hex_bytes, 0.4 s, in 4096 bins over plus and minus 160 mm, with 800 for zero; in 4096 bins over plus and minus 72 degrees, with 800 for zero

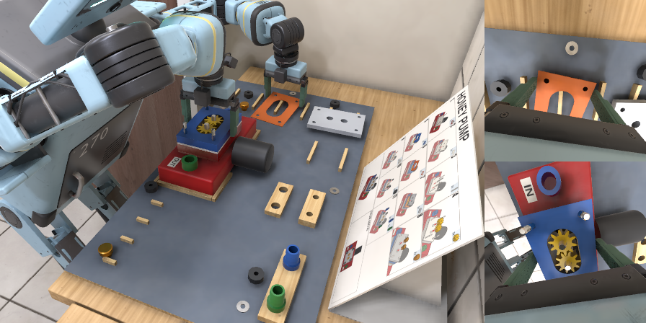R -70 522 798, 0 100 0, 93 0 -37, 110. L 138 594 1068, 6 99 9, 86 -1 -51, 103. Base. Camera 626, 1 62 78, 100 -1 0

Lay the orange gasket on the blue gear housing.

80180077F80080080000080F8007748008008001A1800800800
